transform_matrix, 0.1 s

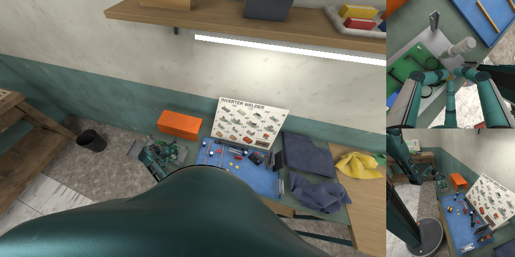R 356 190 45, 3 -43 -90, -99 -17 4, 15, tips 0 -12 148, 14 8 151, -17 10 152. Base. Camera 95 13 852, 53 10 -84, 19 -98 0
matrix: 0.169 -0.985 0.033 0.356 -0.886 -0.167 -0.433 0.190 0.432 0.044 -0.901 0.045; gripper: 0.015; thumb: 0.000 -0.012 0.148; index: 0.014 0.008 0.151; middle: -0.017 0.010 0.152
base: 0.000 0.000 0.000

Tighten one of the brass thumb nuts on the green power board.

matrix: 0.481 -0.857 0.184 0.359 -0.763 -0.513 -0.392 0.188 0.431 0.049 -0.901 0.039; gripper: 0.016; thumb: 0.000 -0.016 0.151; index: 0.006 0.003 0.148; middle: -0.009 0.006 0.148
